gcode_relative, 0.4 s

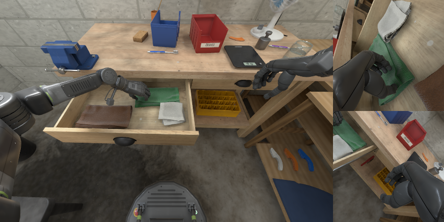R 437 -318 982, 0 1 -100, 96 29 0, 30, tips 15 24 125, 21 69 126, 4 69 126, -13 70 122, -27 72 109. L 607 144 752, 34 -1 -94, 2 100 0, 36, tips 15 -21 124, 21 -72 125, 4 -73 125, -13 -73 122, -27 -75 109. Base. Head 0 46. Camera 144 -1 1270, 59 0 -81, 0 -100 0

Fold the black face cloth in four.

T1 G91 G1 X0.0 Y0.0 Z0.0 A0.0 B0.0 C0.0 S29.8
T2 G91 G1 X-1.1 Y2.7 Z7.0 A0.5 B0.0 C0.0 S36.6
